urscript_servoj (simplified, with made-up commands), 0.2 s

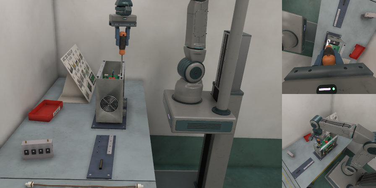R joints -13 -3 4 102 1 81 -93, 413 111 417, 0 1 -100, 94 34 1, 31. Torso joints 505. Base. Camera 389 1250 639, -6 -92 -38, -100 4 6
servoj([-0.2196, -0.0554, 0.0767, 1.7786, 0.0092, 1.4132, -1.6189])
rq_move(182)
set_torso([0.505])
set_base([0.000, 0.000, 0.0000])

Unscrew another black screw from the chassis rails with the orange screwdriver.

servoj([-0.2046, -0.0529, 0.0904, 1.7733, 0.0063, 1.4230, -1.1923])
rq_move(205)
set_base([0.000, 0.000, -0.0004])
